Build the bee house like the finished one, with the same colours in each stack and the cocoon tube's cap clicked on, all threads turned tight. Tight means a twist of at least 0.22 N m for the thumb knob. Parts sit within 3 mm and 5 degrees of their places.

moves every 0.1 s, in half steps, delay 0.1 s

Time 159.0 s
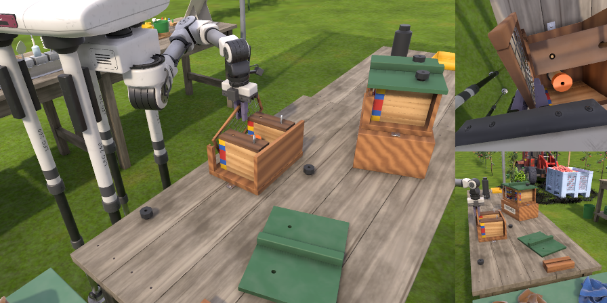C532 R507631513506600507577500436014e462575590

R498466496528500479500e527456473
R498466496526500480500e537474475
R496470497522500482500e538488478
R497476499519500484500e528484479
R499486498511500490500
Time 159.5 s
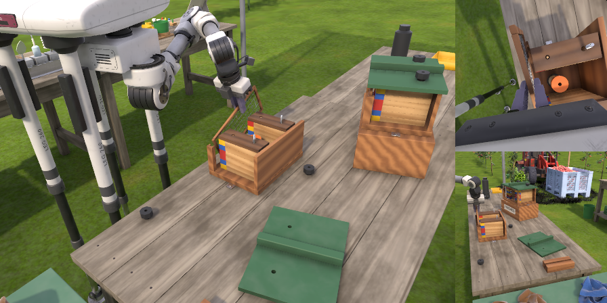C532 R506623512523593528577500436014e469566584

hold
hold
hold
R501500502502500499500e506506499
R502498504504500498486e511512499
Re509510500
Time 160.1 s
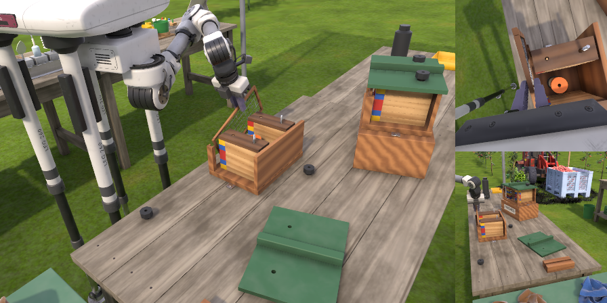C532 R506621512526591531577500436014e471565582

hold
hold
hold
hold
R500498500
R501490502496500504500
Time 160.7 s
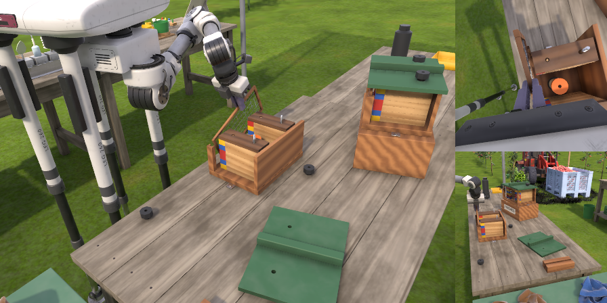C532 R506621512527591532577500436007e472566582

R502478504491500509500
R504474507482500513500
R506476508478500518500e468522525
R506478508477500521500e461506520
R504478504477500521500
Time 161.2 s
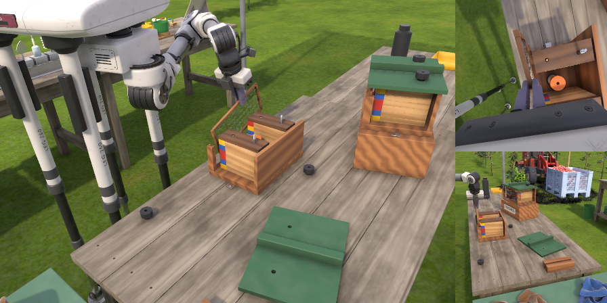C532 R507616514518596522577500436007e468570586

R501480502478500518500
R500484500480498514500
R500490500489498510500
R499496498496500504500
hold
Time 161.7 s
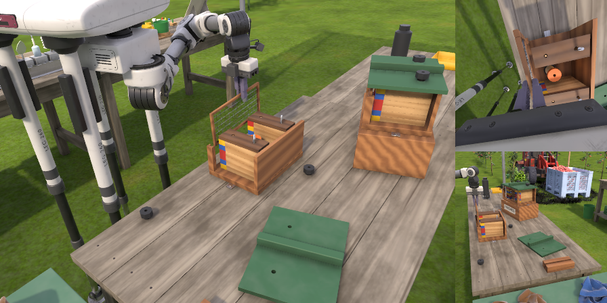C532 R507612514504600505577500437007e464574589

R500500500
hold
R499500498
R496500496
R494498492
R493498490
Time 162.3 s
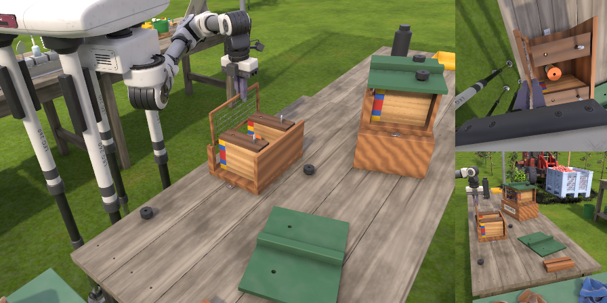C532 R507612513504600505577500436007e464574589

R493500490
R494502492
R496504496498500501500
R500506500496500502500
R502508504
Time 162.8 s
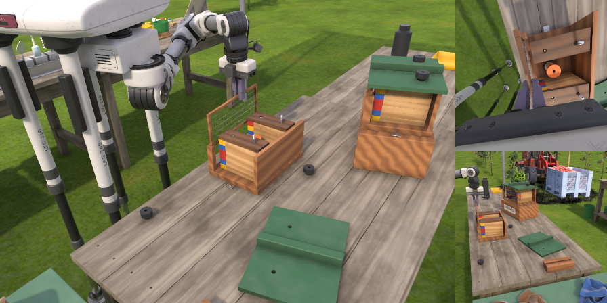C532 R505612512503600504577500436007e465573588

R502510504496500502500
R501510502
R503508501
hold
hold
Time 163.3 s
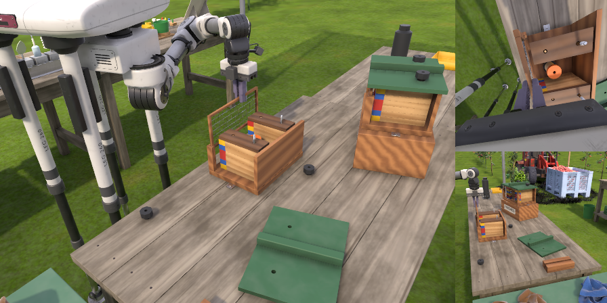C532 R506615512502600502577500436007e464575589

hold
R501512502498500501500
R502526504496500502500
R502538504
R501542502498500501500
R501548502
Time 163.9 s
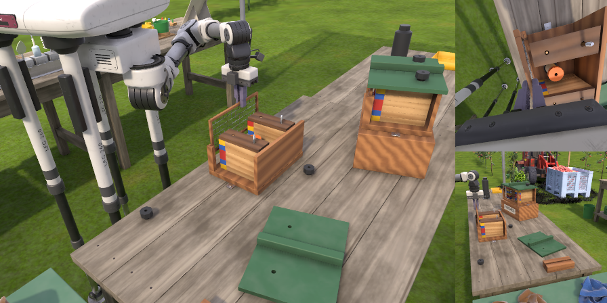C532 R506620513501600501577499436007e464578590

R501550502
R500550500
R500546500
R500536500
R500526500
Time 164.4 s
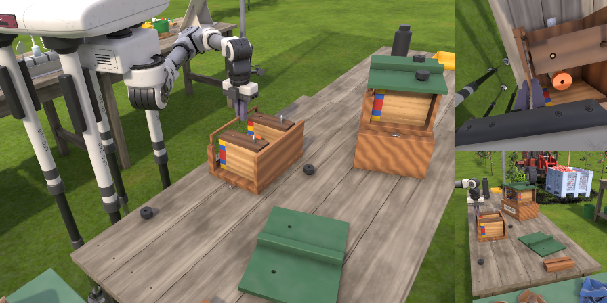C532 R507633513501600501577499436007e464584592

R500514500
hold
R500500500500500500500
hold
R500500500500500500510
R500500500500500500509
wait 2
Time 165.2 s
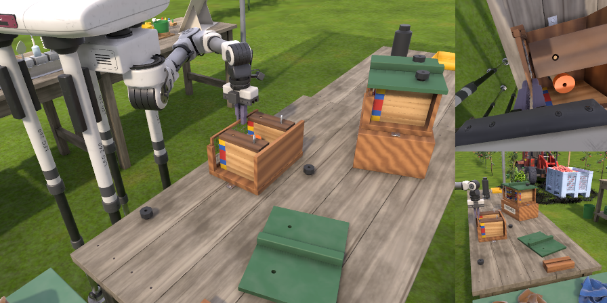C532 R507635513501600500577499436011e464586592

R500496500
R500472500e504494496
R502442495500502500500
R506420477500508500500
R511416452500514500534
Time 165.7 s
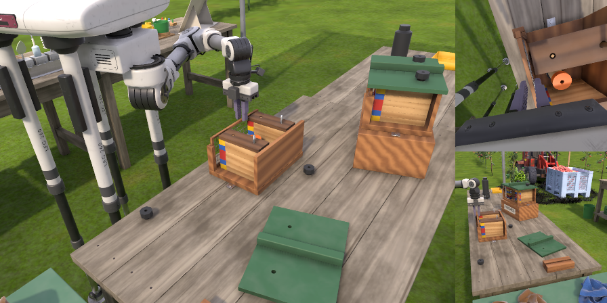C532 R507630513501600500577499436016e464584592

R519434421501524502500
R525456398501532502500
R527470385500536500500
R527474385498536501500
R527482385498534501500e594482406
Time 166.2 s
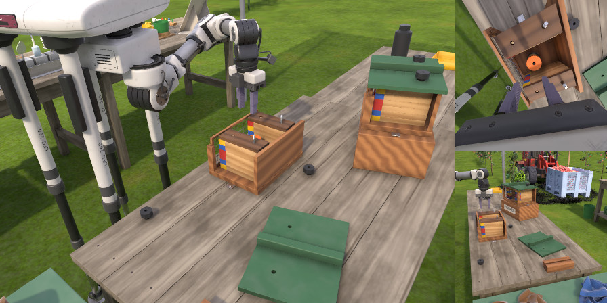C532 R512614492501600501561500421050e484571577

R526492384500534500500
R528502383499536498500
R528506383499536498500
R528520387497536499500
R527536390498534501500
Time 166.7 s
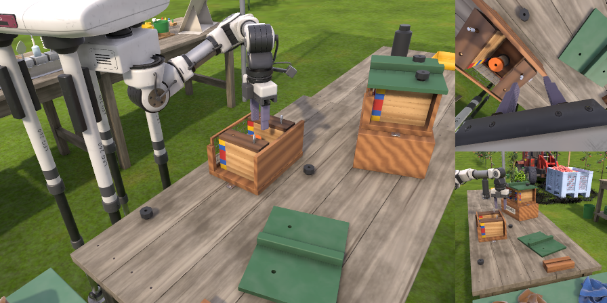C532 R518612463500600501534500406050e505567551

R526548393500534500500
R525552393499532498500e545534399
R526554395499532498500
R526556397497532499500
R527558399498532501500
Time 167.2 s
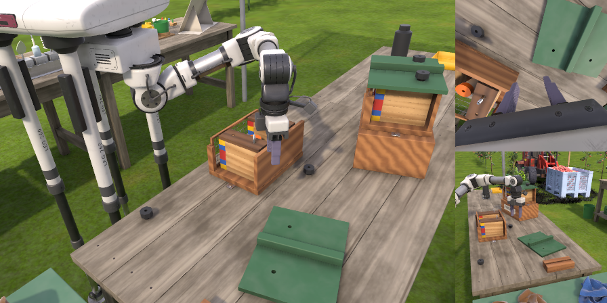C532 R525623435500600501505501400050e518574524

R527560399500532500500
R526560397499532498500
R526560397499532498500
R527558399497530499500
R525558407497528499500
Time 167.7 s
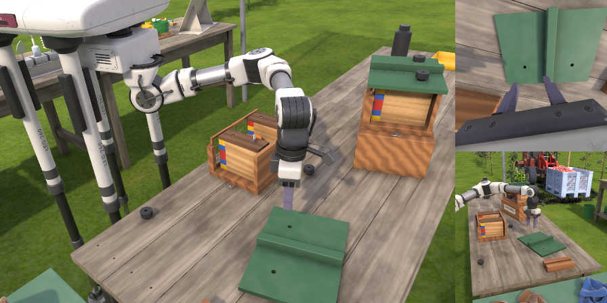C532 R531638409500600501476501403050e521583498

R518554437499520498500
R510548470499510498500
R505530493
hold
R502502499500500500500
